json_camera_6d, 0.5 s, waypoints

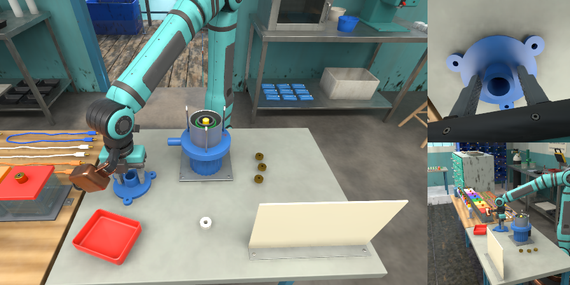R -249 111 706, -2 74 67, 100 -2 5, 54. Camera 582, 2 -75 -66
{"arm": {"position": [-0.249, 0.111, 0.706], "rotation": [-0.047, -0.668, 0.743, 0.999, -0.016, 0.048], "gripper": 0.054}}

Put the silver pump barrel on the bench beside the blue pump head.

{"arm": {"position": [-0.226, 0.030, 0.645], "rotation": [-0.042, -0.668, 0.743, 0.999, -0.014, 0.044], "gripper": 0.054}}
